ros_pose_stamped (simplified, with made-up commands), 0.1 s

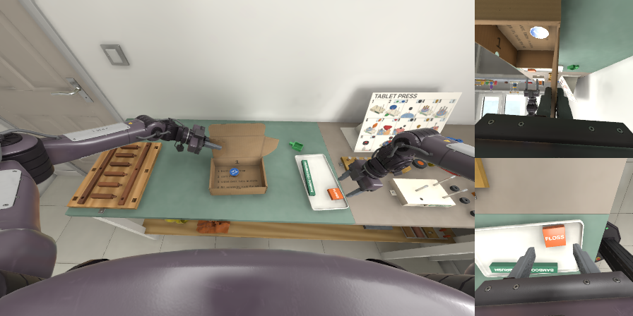R 415 -455 84, -1 18 -98, -100 -6 0, 65. L 563 79 173, 2 -88 -47, 100 -1 6, 8. Base. Head 0 54. Camera 128 -1 693, 58 0 -81, 0 -100 0
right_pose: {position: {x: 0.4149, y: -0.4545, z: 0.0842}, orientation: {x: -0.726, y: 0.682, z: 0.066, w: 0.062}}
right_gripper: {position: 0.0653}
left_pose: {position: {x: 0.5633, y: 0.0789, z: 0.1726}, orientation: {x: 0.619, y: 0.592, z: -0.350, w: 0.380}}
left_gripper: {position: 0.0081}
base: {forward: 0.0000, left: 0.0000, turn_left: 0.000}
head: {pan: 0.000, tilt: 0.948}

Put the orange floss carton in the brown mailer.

right_pose: {position: {x: 0.4143, y: -0.4575, z: 0.0644}, orientation: {x: -0.740, y: 0.667, z: 0.067, w: 0.058}}
left_pose: {position: {x: 0.5632, y: 0.0789, z: 0.1700}, orientation: {x: 0.620, y: 0.594, z: -0.347, w: 0.378}}
left_gripper: {position: 0.0004}
base: {forward: -0.0001, left: -0.0001, turn_left: 0.000}
